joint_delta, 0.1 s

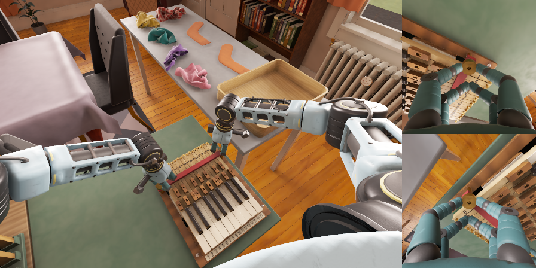R joints 54 51 -80 86 70 -67 -109, 486 -271 84, 4 6 -100, -82 57 0, 19, tips 18 -17 130, 19 18 130, -19 4 126, -19 -6 126. L joints 81 3 -120 75 -94 54 112, 443 -32 83, 4 -6 -100, 82 58 0, 19, tips 18 18 130, 19 -17 130, -19 -5 126, -19 6 127. Torso joints 837. Base. Camera 123 -33 730, 56 -25 -79, -41 -91 0

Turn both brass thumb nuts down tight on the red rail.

R494500509502489497602485t500526487i500462477m500475482r500526482 L501502502505507501398485t500474487i500539476m500525481r500475482 B500500500
